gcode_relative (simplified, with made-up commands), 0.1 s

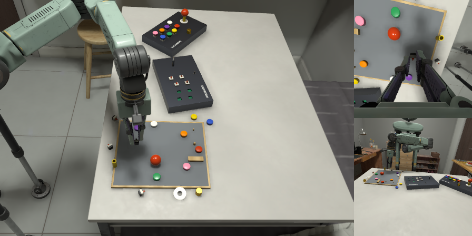R 642 -167 77, 1 -12 -99, -100 -10 0, 13. Camera 649 -707 789, 13 64 -76, 99 -11 7

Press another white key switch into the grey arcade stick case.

G91 G1 X14.6 Y13.6 Z-0.1 A3.8 B0.0 C-2.1 S7.6
